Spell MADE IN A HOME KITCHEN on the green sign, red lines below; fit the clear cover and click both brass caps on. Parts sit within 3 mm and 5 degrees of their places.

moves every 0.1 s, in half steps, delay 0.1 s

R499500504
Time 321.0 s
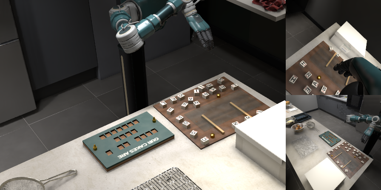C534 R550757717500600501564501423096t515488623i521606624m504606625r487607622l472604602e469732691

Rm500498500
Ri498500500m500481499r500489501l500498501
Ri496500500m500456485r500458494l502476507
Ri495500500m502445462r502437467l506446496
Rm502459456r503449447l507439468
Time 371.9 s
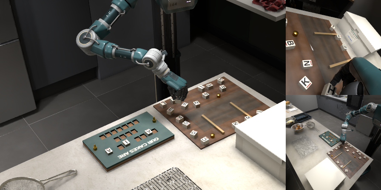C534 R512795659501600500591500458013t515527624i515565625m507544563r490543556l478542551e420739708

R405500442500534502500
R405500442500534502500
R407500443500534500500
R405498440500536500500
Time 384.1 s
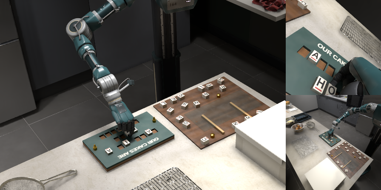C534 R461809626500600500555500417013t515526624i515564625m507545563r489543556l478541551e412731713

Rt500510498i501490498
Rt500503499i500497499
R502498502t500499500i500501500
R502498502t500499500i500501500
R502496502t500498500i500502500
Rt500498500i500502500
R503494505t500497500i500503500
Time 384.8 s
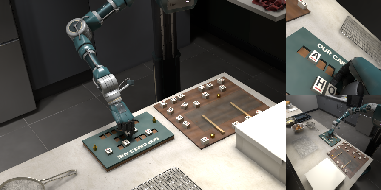C534 R461809626500600500555500417017t515524624i515567625m507545563r489543556l478541551e412730713

R503492505t500498500i500504500m500499502r500499502l500499501
R501484504t500499500m500499506r500499504l500499503
R503474505500498500500
R515454508500490500500i500501500m499500506r500499506l501499505
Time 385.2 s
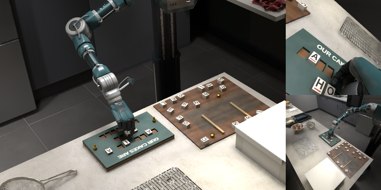C534 R461806626500600500555500417020t515522624i515571625m507544568r490542559l478540553e411729713

R529440512498478500500m499500506
R546450519498462500500m500500502r500499505l500500503
R557474524500450502500m500500502r500500502l500500502
R567492526500444500500m500500502r500500502
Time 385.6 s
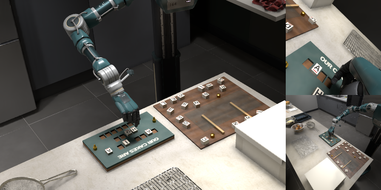C534 R469797629500600500574500432021t515522624i515572625m507544572r490540565l478540558e411726712

R565496525500442500500l501500501
R565498527500442500500l501500501
R565498527500444500500
R567500527500444500500
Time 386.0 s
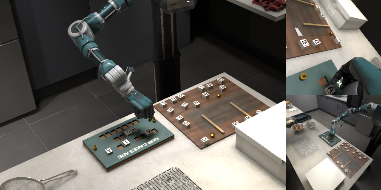C534 R482797634500600500594500467021t515522624i515572625m506543574r490541566l479540559e417732707

R567498526500444500500
R565498525500444502500
R565498525500444502500
R565498525500442500500
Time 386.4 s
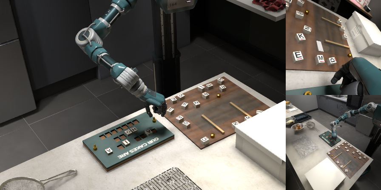C534 R496797638500600500600500506021t515522624i515572625m506543574r490541566l479540559e426739700

R565498525500444500500
R565500527500444500500
R563504525500444502500
R559510524500448502500
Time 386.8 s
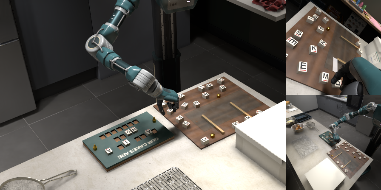C534 R509797643500600500589500545021t515522624i515572625m506543574r490541566l479540559e438743691

R554514522500454500500
R538520517500468500500
R525520512500480500500
R511512506500490500500
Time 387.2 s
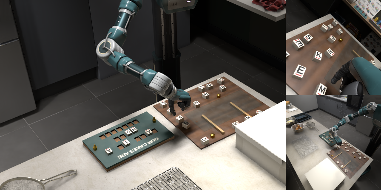C534 R517801646500600500576500565021t515522624i515572625m506543574r490541566l479540559e448745687

hold
hold
hold
R501508506
R499518510500502502500
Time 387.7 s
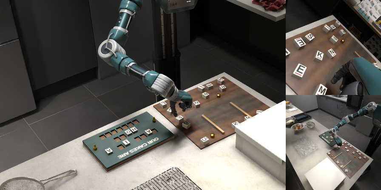C534 R517802646500600500574500567021t515522624i515572625m506543574r490541566l479540559e449745687

R498530512500504502500
R499534510
R499532508
R499522504
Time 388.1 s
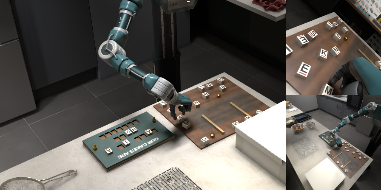C534 R517809648500600500576500566021t515522624i515572625m506543574r490541566l479540559e449748689

R502510502
hold
R502500502
hold
Rt500502500i500497500
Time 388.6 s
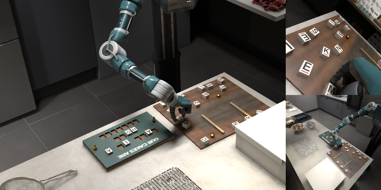C534 R517810648500600500576500566021t515522624i515572625m506543574r490541566l479540559e449748689

Rt500504500i500495500
R502500502i500495500
Rt500503501i500494500
R502502502t500503501i500494500
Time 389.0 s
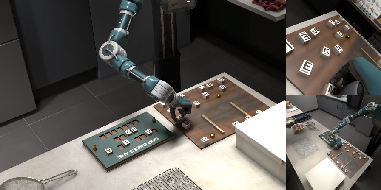C534 R517811648500600500576500566015t515525624i515567626m506543574r490541566l479540559e449748689

R502500502t500499500i500498500
R502498502t501505498i501495498
R500494502t501511497i501491497m500500497r500500497l500500498
R500490502t501514496i502488496
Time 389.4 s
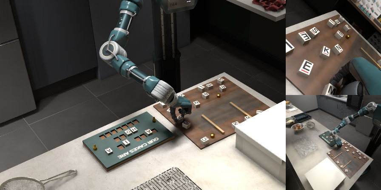C534 R517811648500600500575500566014t515525624i515565625m506543574r490541566l479540559e449748689

R499480504t501513497m500500497r500500497l501500497
R499466504500502500500t501513497i502488497m500500497r500500497e485484494
R490444499500510500500m500500497l501501498
R475432492500520500500m500500497r500500497l500500498
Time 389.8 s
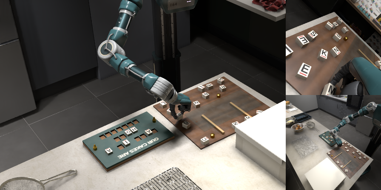C534 R516806648500600500576500565013t515527624i516564625m506544570r490540562l479540556e448747688

R456448484500536498500
R439474477500550498500m500500497r500501497l500500498
R429492474500558500500
R429496474500558500500
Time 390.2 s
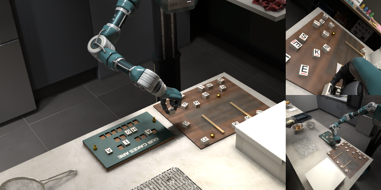C534 R504797643500600500593500536012t515527624i516565625m507544566r490541559l479540553e433741694

R431498474500558500500m500501497r500501498l500501498
R431498472500558500500
R429498472500558500500
R429498474500556500500r500501499l500501499
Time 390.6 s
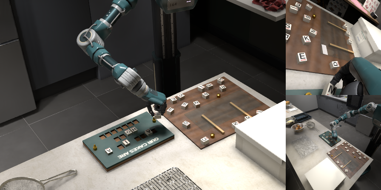C534 R490797637500600500600500496013t515527624i516565625m507545563r490542557l478541551e422737702

R429500474498556500500
R431500474498558500500
R431498474500558500500
R431498474500558500500e469462522
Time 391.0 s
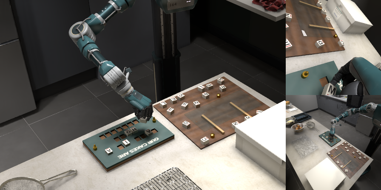C534 R475796631500600500590500457013t515527624i516565625m507545563r490543556l478542551e414730709

R429500472500558500500
R431502472498556500500
R437508475498552500500
R444516480500546500500
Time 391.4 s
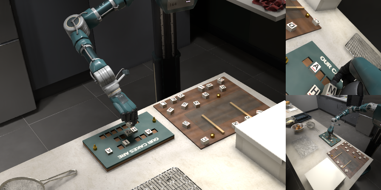C534 R461797625500600500567500425013t515527624i516565625m507545563r490543556l478542551e410724712

R463524487500532500500
R482528496500516500500
R498520502
hold
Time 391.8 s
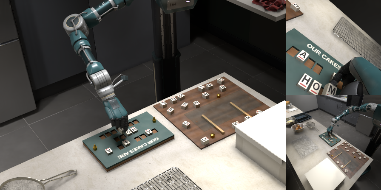C534 R455802623500600500555500416013t515527624i516565625m507545563r490543556l478542551e410725713

hold
hold
R502502500500502502500
R500508500500504500500
R502512500
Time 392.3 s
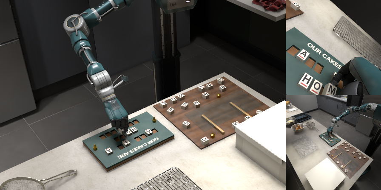C534 R455803623500600500554500416013t515527624i516565625m507545563r490543556l478542551e410726713

R500512500
R502512502
R502512502
R503514505
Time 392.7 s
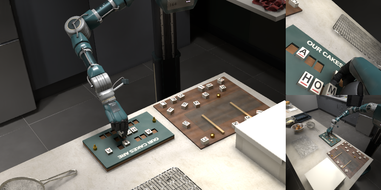C534 R455806622500600500553500415013t515527624i516565625m507545563r490543556l478542551e411728713

R502512502
R502512502
R502510502
hold
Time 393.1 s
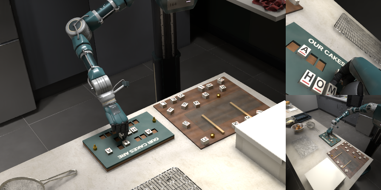C534 R455809622500600500553500415013t515527624i516565625m507545563r490543556l478542551e412730712

hold
hold
Rt501509498i501491497
R501498504t500503499i500497499
R501496504t500499500i500501500
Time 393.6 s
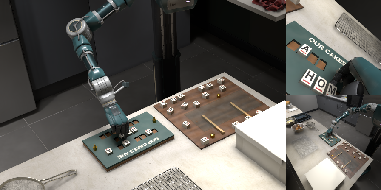C534 R455809622500600500553500415013t515527624i515565625m507545563r490543556l478542551e412730712

Ri500501500
R502494502t500498500i500501500
Rt500498500i500502500
R502494502t500494500i500507500m500500502r500499501l500499501
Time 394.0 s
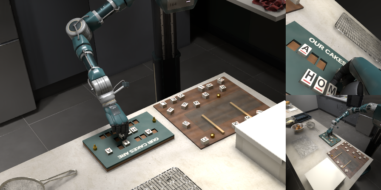C534 R455809623500600500553500415016t515525624i515567625m507545563r490543556l478542551e412730713

R504494503i500507500m500499506r500497503
R504484503r500498506l501498505
R505472507m500500506l501499504
R512450516m500500506r500500503l501499506
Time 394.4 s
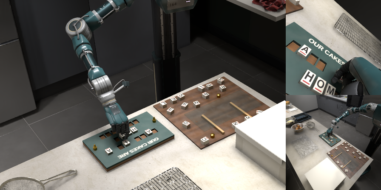C534 R455808623500600500553500415024t515520624i515574625m507544568r490540559l478541552e412729713

R522436529500502500500r500500502
R545446555500504500500r500500502l500499504
R564470576500506500500r500500502l500500502
R577488587500506500500r500500502l500500501
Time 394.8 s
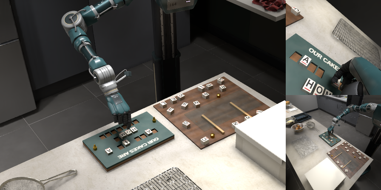C534 R460797628500600500552500415025t515519624i515574625m507544574r490540563l479539558e407721715

R577496587500506500500r500500502
R577500587502506500500
R575500587502506500500
R577500587500506498500
